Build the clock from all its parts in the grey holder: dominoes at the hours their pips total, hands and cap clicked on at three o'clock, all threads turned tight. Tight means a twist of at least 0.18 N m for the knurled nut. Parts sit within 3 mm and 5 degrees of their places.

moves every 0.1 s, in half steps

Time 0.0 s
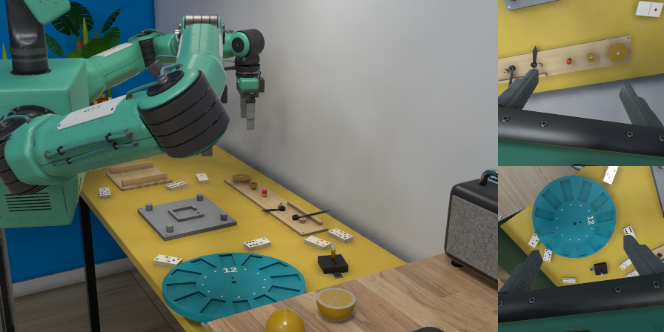C519 R480594552501600500486500599110e479553462 L500617679500600500486501599110e424576731

R499498499 L499498499
B498495503
B492484510
B485470518
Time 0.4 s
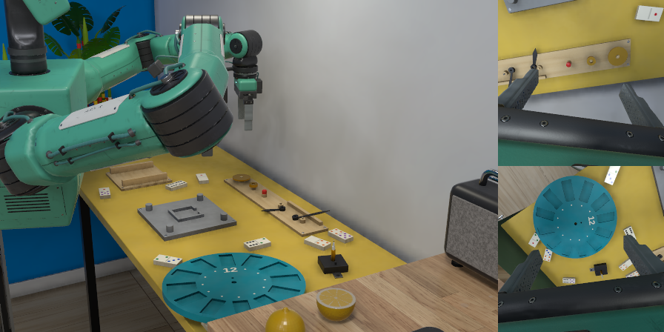C519 R480594551500600499484501599110e480553460 L497618678500600499484501599110e422576729

B480459524
R494498489 B478455526
B480459525
B485469519
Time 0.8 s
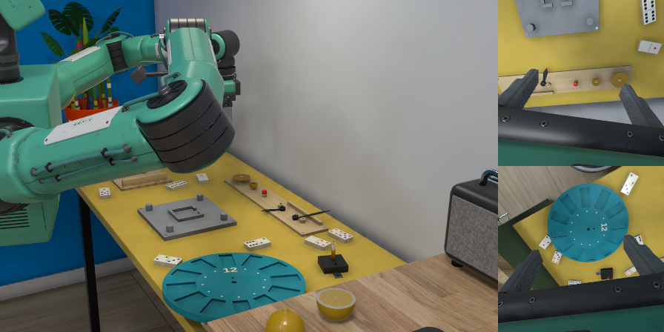C519 R475594537501600500477500597110e482553449 L483616665501600500477500597110e405576713

B492484510
hold
hold
hold
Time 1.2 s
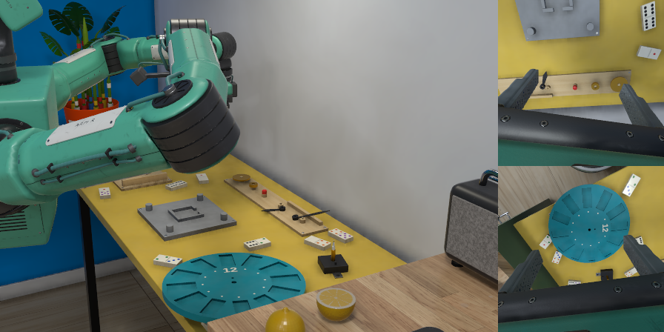C519 R475594538500600500476501597110e483553447 L482617666500600499476501597110e401576709

hold
hold
hold
hold
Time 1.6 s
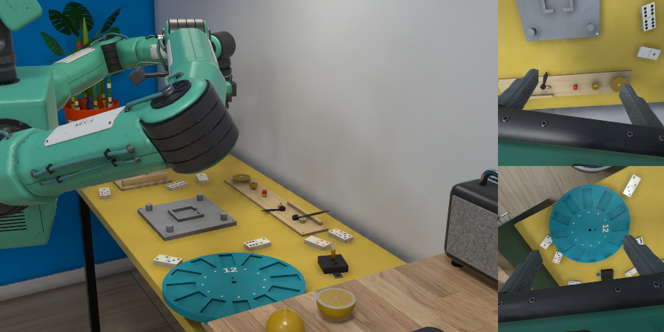C519 R475594537501600500476500597110e483553447 L482617665500600500476501597110e401576709

hold
hold
hold
R521496509500510500497
R547492523500522500500
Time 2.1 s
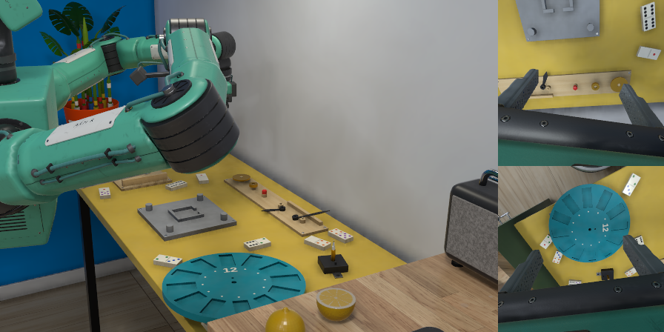C519 R476594538500600500479500598107e483553447 L482617665500600500476501597110e401576709

R573494537500532500494
R593498545500540500489e519494543
R600500549500544500500
R600498549500544497494
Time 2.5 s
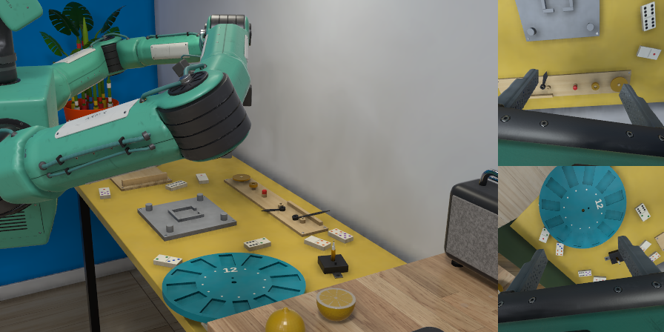C519 R492593545499600499502501600096e487552456 L482617665500600500476501597110e401576709

R600498549500544497500
R600500549501544499495e520496563
R600506549501546499500e518498568
R597516546500546497496e518502570
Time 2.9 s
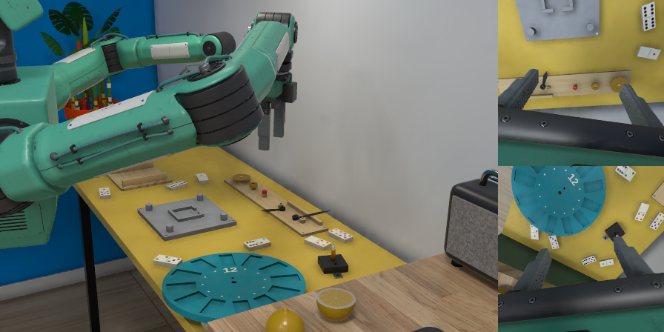C519 R516594557499600499538501592085e492551470 L482617665500600500476500597110e401576709

R584542542500548497500
R570570534501548499500
R554590524501546499500
R543600519501546499496
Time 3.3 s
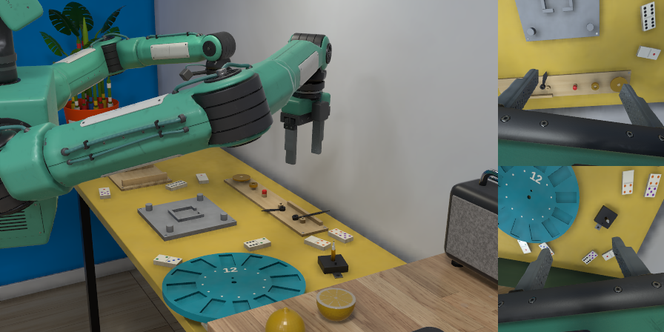C519 R532607565499600499567501574081e496557481 L482617665500600500476501597110e401576709

R537604516501544499500
R537604516500544497500
R537604516500544497500
R536604518501542499496
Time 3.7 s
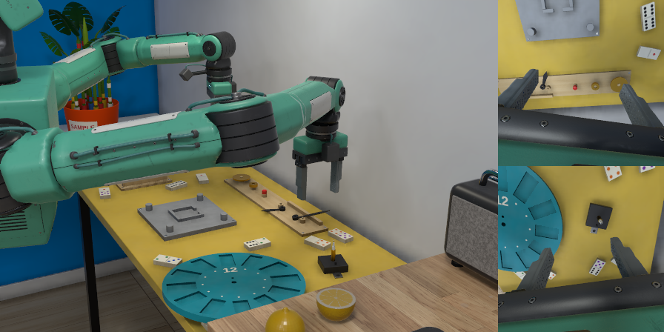C519 R540626569499600499586501552077e499568487 L482617665500600500476501597110e401576709

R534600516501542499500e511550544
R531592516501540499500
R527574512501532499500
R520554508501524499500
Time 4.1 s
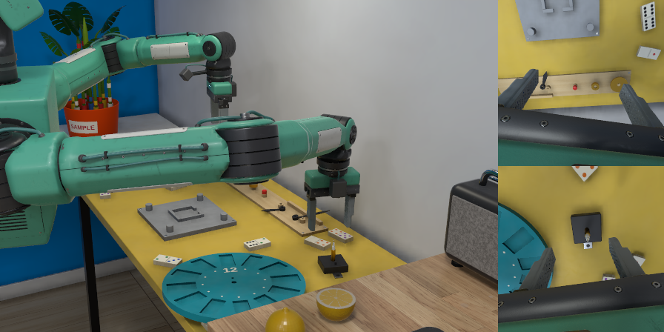C519 R548649573499600500598501522073e501578494 L482617665500600499476501597110e401576709

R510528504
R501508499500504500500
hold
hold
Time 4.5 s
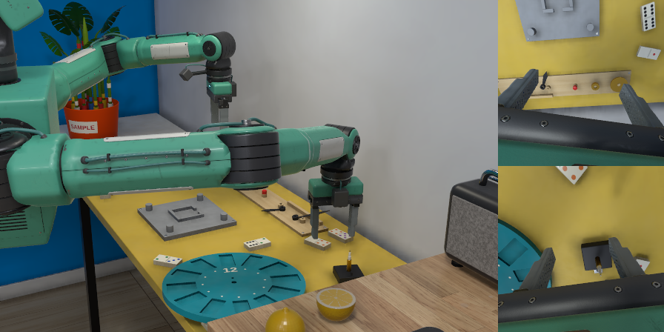C519 R549653573500600500599501516073e501580496 L482617665500600499476501597110e401576709

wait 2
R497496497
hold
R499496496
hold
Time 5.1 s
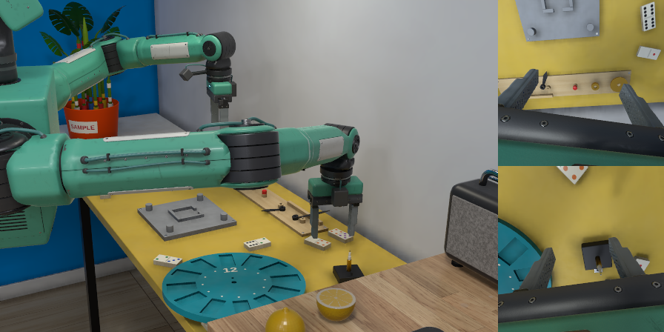C519 R549653573500600500599500516073e501580496 L482617665500600499476501597110e401576709

R497498497
hold
R503496489
R514492474
R523494459501502499500
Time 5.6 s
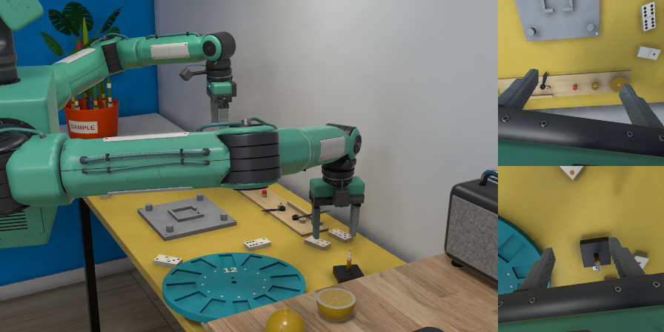C519 R550652572500600500599500516073e501580494 L482617665500600499476501597110e401576709

R529502447501504499500
R527510446
R520514459500502500500
R512524476
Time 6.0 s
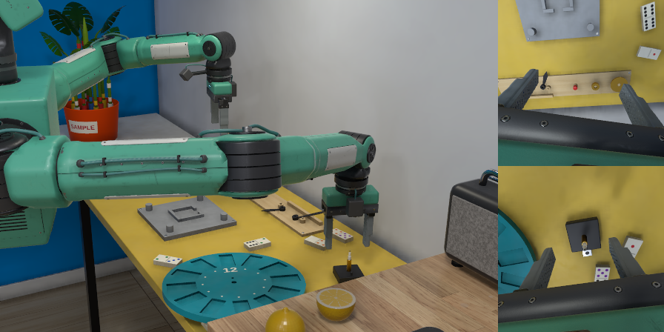C519 R556653562500600500599500514073e501581488 L482617665500600500476501597110e401576709

R504542490
R500550497
R499546499
R497538500
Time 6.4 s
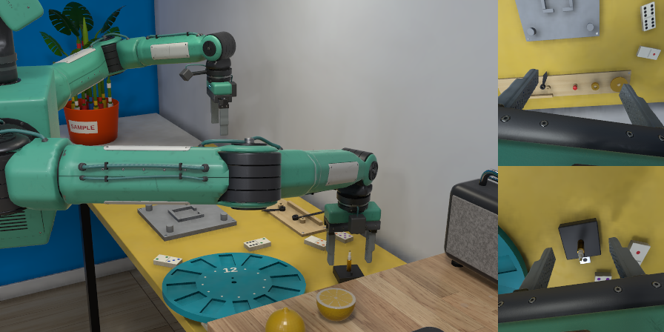C519 R557663560500600500599500514073e501586489 L482617665500600499476501597110e401576709

R497534497
R497526497
R499516499
R499504499
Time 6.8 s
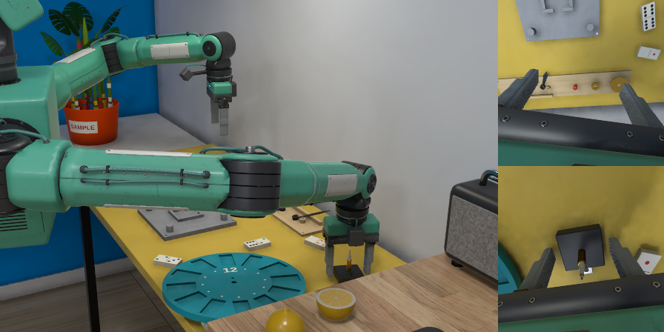C519 R557670560500600500599500514073e501590490 L482617665500600499476501597110e401576709

hold
hold
hold
R499498499500500500469
hold
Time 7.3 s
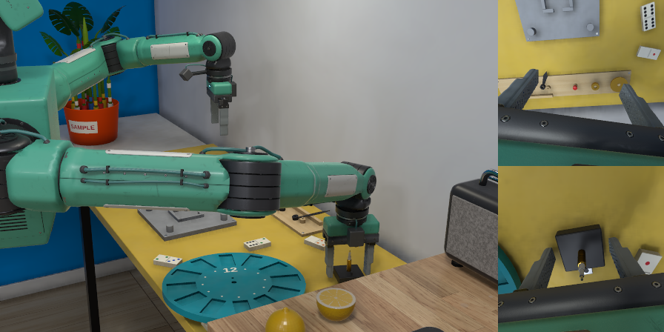C519 R557670560500600500599500514069e501590490 L482617665500600499476501597110e401576709

hold
hold
R500488497
R500470497
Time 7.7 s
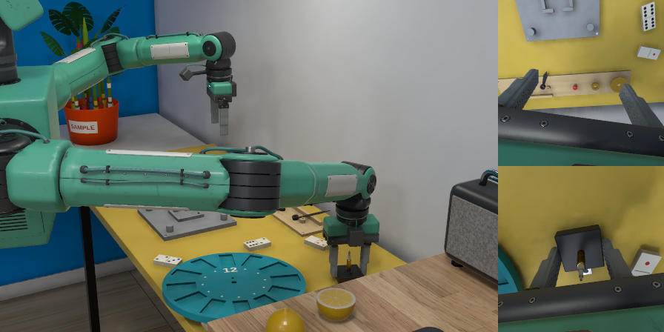C519 R557669560500600500599500514055e501589490 L482617665500600499476501597110e401576709

R485456507
R461452526500496500500
R440460545500492500500e499468513
R426470559500492500500
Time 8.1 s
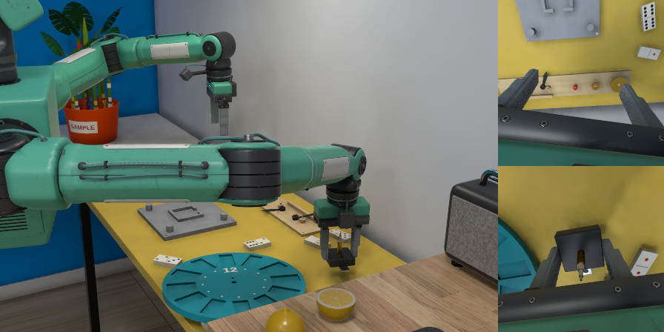C519 R550660565500600500599499517055e501583489 L482617665500600500476501597110e401576709

R415484565500492500500
R414494567500490500500
R414498567501490501500
R414498567501492501500
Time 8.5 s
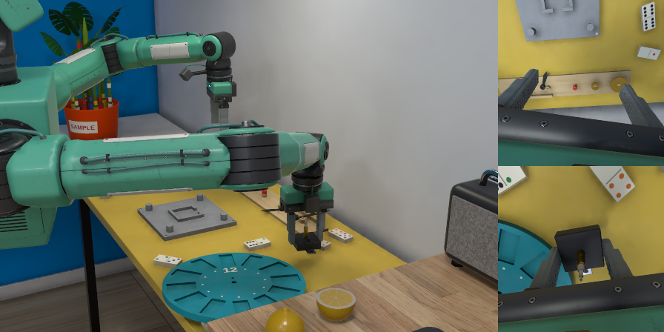C519 R533659580501600500597499523055e501580496 L482617665500600499476501597110e401576709

R414498567500492500500
R414498567500490500500
R412498568501490501500
R414498567501492501500
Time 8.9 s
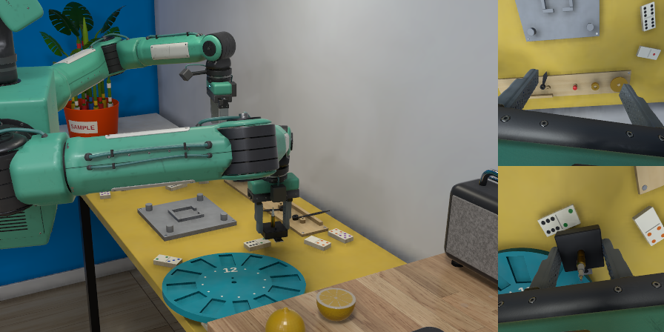C519 R515659595500600500595500530055e500580507 L482617665500600499476501597110e401576709

R412498565500492500500
R414498567500490500500
R414498567500490500500e482498571
R414498567501492501500
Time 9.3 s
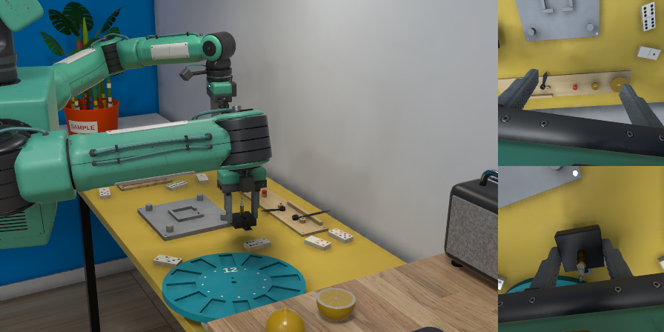C519 R497659610500600500593500536055e497580521 L482617665500600499476501597110e401576709

R414498567501492501500
R412500565500490500500
R415498565500490500500
R414496567501492499500
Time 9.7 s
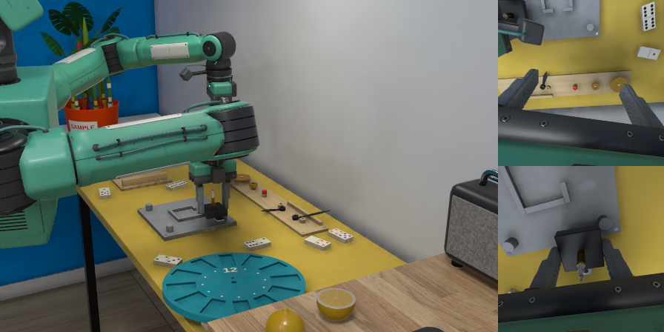C519 R481659623500600500591500542055e491580537 L482617665500600499476501597110e401576709

R416498564501492499500
R419498561500492500500
R436506549501492501500
R461518529
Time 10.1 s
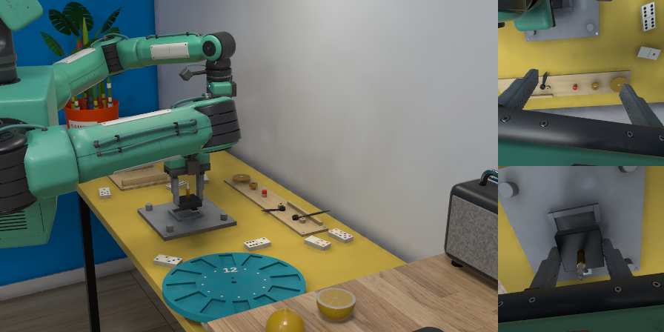C519 R464659637500600499588500547055e483582551 L482617665500600499476501597110e401576709

R483520512
R494510500
hold
hold
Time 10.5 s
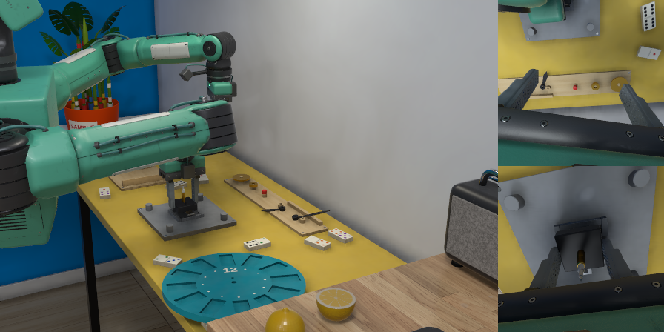C519 R460662640500600500588500548055e482584553 L482617665500600500476501597110e401576709

hold
R503498497507500498500
R506500497514500494500
R507500496517500494500
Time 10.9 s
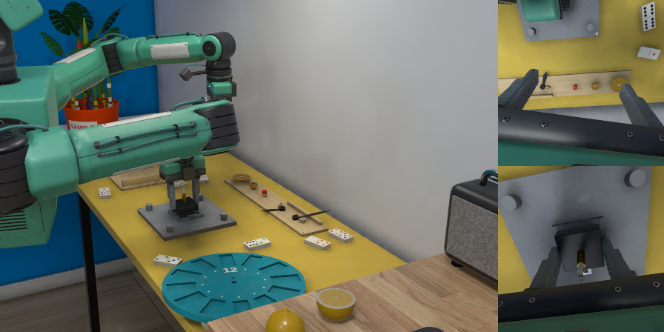C519 R461663640503600507588494548055e483584551 L482617665500600499476501597110e401576709

R504500496515500495500
R503500497510500498500
R500502497
R499504499
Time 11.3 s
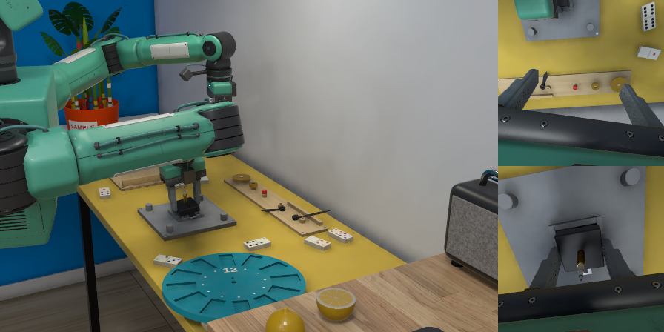C519 R462664639504599512588491547055e485583548 L482617665500600499476501597110e401576709

R499506499
R497504494
R496506490
R497508492499500501500
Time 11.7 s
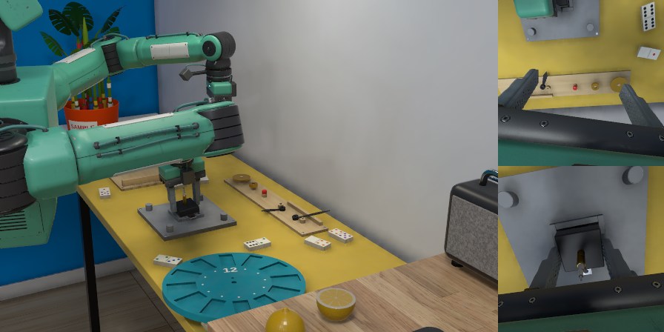C519 R461664639504599512587491548055e485583547 L482617665500600499476501597110e401576709

R499512496492500503500
R500516497485500505500
R500520500482500507500
R500516500487500504500
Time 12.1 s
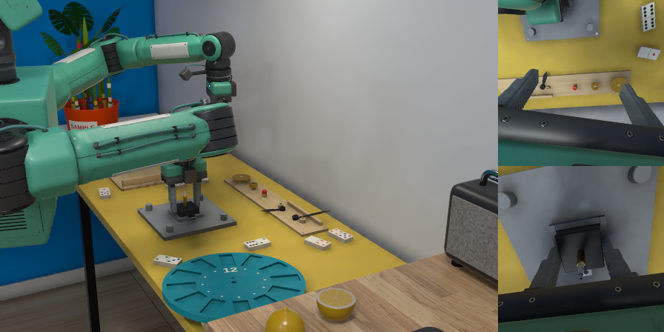C519 R461665639500600500588500548055e482585552 L482617665500600499476501597110e401576709

hold
hold
R500500497
R500492497
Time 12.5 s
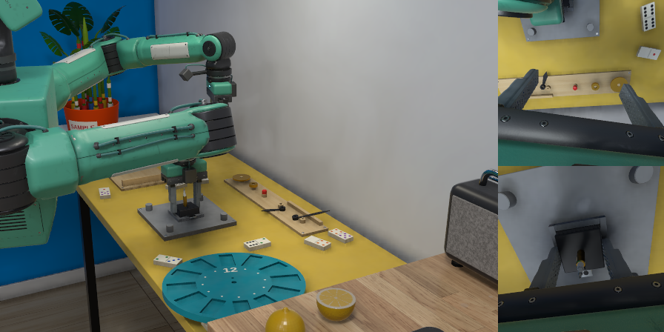C519 R462665639501600500588500548055e482586553 L482617665500600499476501597110e401576709

R500484497
R497480497
hold
R499496499
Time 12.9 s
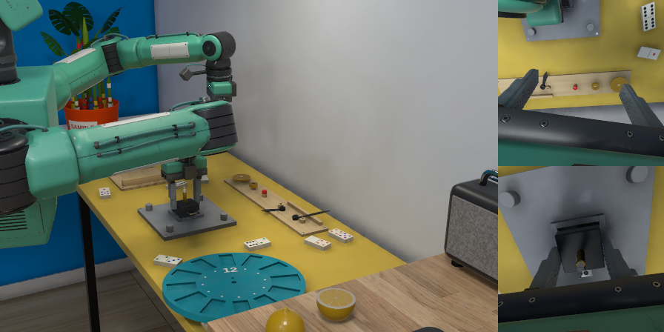C519 R461663639500600500588500548055e482584552 L482617665500600499476501597110e401576709

R500500497
R500500497
hold
hold
R499498499505500491500
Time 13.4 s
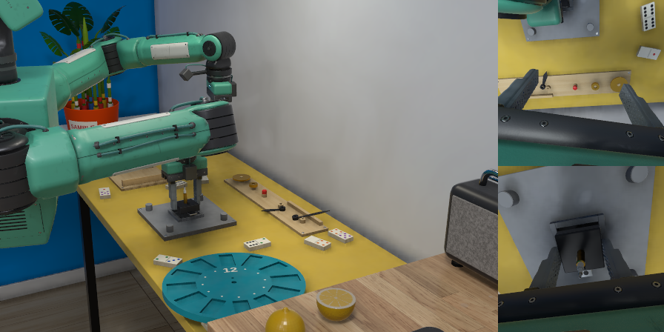C519 R462663639500600500588500548055e482584552 L482617665500600499476501597110e401576709

R500498497510500484500
R500498497508500489500
R500500497
R500504497
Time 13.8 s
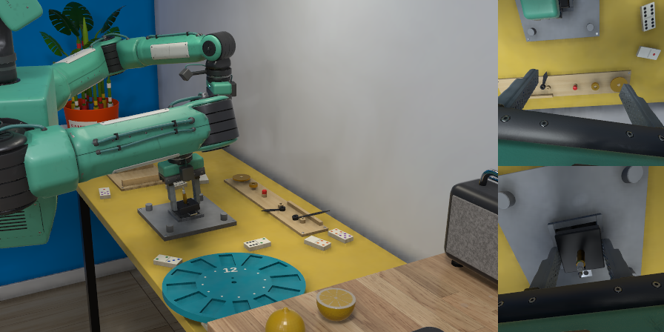C519 R462663639508600505587491548055e482582552 L482617665500600499476501597110e401576709

R499506499
R494506500
R492502500
R493502499500500503500
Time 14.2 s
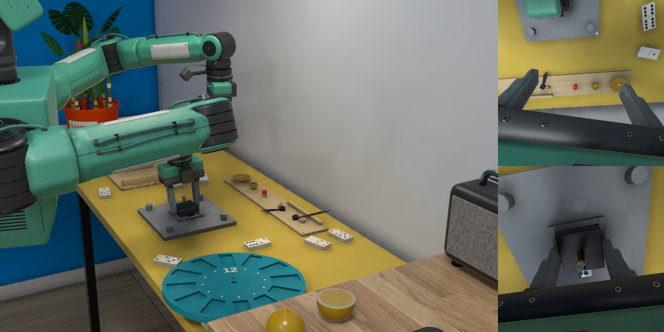C519 R461665639508600505587491548055e482583552 L482617665500600499476501597110e401576709

R496504499502500507500
R499508499505500515500
R501510499507500521500
R501512499
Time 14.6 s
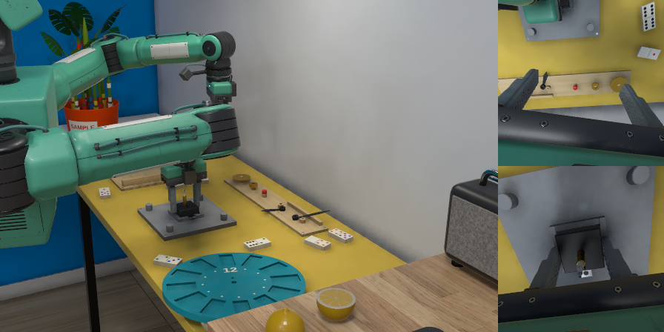C519 R461665639498600506588499548055e484586549 L482617665500600500476501597110e401576709

hold
hold
R500502497
R500494497503500503500
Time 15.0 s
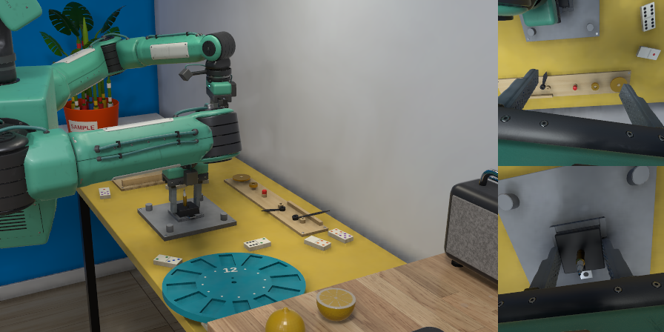C519 R461665639497600507588500548055e484587549 L482617665500600499476501597110e401576709

R500486497
R499480496
hold
R499496499
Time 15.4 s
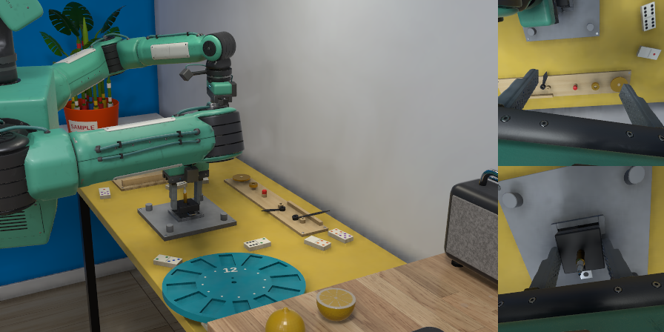C519 R461663639496600508588500547055e485586547 L482617665500600499476501597110e401576709

hold
hold
hold
hold
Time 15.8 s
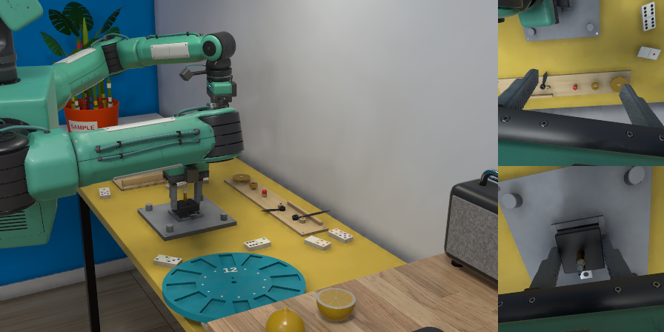C519 R462663639495600508588500547055e485586548 L482617665500600499476501597110e401576709

R499498499510500498500
R499496499520500497500
R500496497524500498500
R499496499521500498500
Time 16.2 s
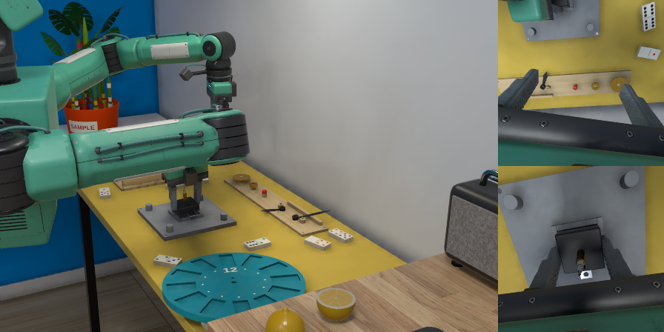C519 R462663639497598521588493547055e488586543 L482617665500600499476501597110e401576709

R500500500513500498500
R499502499e500498500
R499506499
R499506499
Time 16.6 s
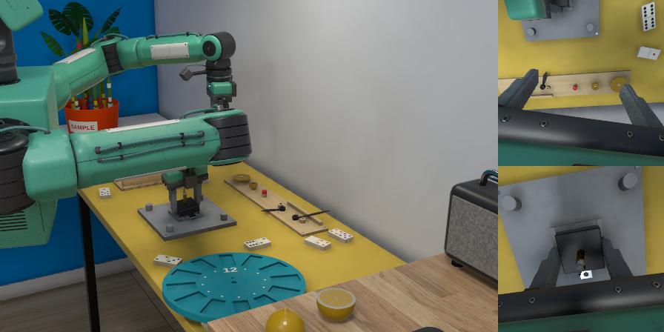C519 R462664640498597524588490547055e489586541 L482617665500600499476501597110e401576709

R498504493
R497504489
R497508492497500503500
R497510497493500504500
